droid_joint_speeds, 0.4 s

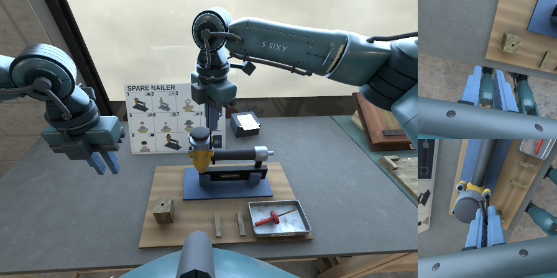R joints 100 17 -87 85 -80 96 -53, 472 -30 316, -1 0 -100, -85 -52 0, 4. L joints 116 54 -107 124 -75 85 -114, 365 201 288, 1 -1 -100, -1 -100 1, 19. Torso joints 458. Base. Head -3 42. Camera 113 -4 592, 74 -4 -67, -5 -100 0

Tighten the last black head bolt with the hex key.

[-0.08, -0.02, 0.10, -0.03, -0.08, 0.08, -2.05, 1.00, 0.00, 0.00, 0.00, 0.00, 0.00, 0.00, 0.00, 0.82, 0.000, 0.000, 0.000, 0.000, 0.00, 0.00]
